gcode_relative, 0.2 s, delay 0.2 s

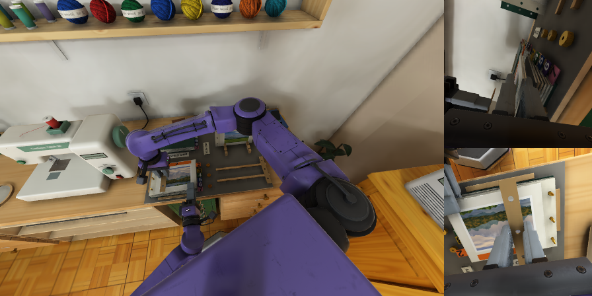R 477 27 864, 0 0 -100, 41 91 0, 20. L 388 -51 814, 92 -40 0, -4 -9 -100, 14. Base. Head -31 54. Camera 113 -38 1426, 50 -31 -81, -52 -85 0

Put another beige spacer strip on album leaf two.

T1 G91 G1 X0.0 Y0.0 Z0.0 A0.0 B0.0 C0.0 S11.7
T2 G91 G1 X-25.1 Y-4.1 Z1.8 A0.0 B0.0 C0.0 S13.7
